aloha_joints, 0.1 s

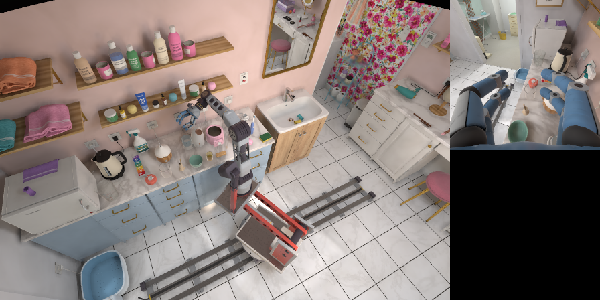R joints 18 3 95 65 95 -10, 766 93 602, 15 90 -40, 99 -16 0, 54, tips 19 -36 147, 18 35 147, -18 35 147, -18 -35 147. Torso joints 312. Base. Camera -148 753 1765, 38 -46 -80, -78 -63 -1
[0.310, 0.050, 1.652, 1.139, 1.654, -0.183, 0.43, 0.019, -0.036, 0.147, 0.018, 0.035, 0.147, -0.018, 0.035, 0.147, -0.018, -0.035, 0.147, 0.312, 0.000, 0.000, 0.000]

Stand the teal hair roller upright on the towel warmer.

[0.310, 0.050, 1.652, 1.139, 1.653, -0.182, 0.43, 0.019, -0.036, 0.147, 0.018, 0.035, 0.147, -0.018, 0.035, 0.147, -0.018, -0.035, 0.147, 0.312, -0.028, -0.058, -0.047]
